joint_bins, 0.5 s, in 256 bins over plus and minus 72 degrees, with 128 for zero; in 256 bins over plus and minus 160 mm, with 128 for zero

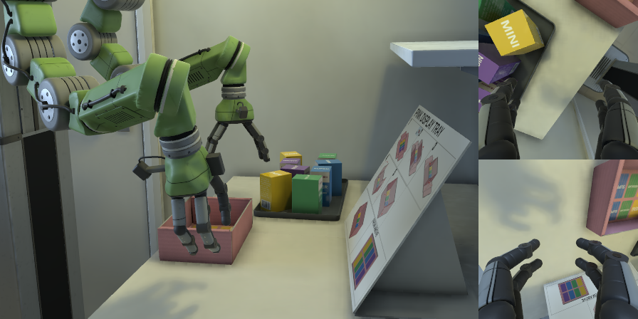R joints 34 -3 54 54 149 135 10, 490 -384 107, 15 27 -95, -2 96 27, 56, tips 19 -36 146, 18 36 147, -18 37 147, -18 -36 146. L joints -13 -37 75 71 54 -139 95, 407 120 119, 1 -1 -100, -88 -48 -1, 126, tips 18 74 147, 18 -73 147, -18 -73 147, -18 74 147. Torso joints 760. Base. Camera 745 -1184 405, -24 95 -21, 97 24 -2

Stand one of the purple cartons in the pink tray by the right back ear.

128 128 128 128 128 128 128 113 128 128 128 128 128 128 128 128 128 128 128 128 138 141 125 121 133 122 103 191 128 116 127 128 144 127 128 144 127 128 113 127 128 128 128 128
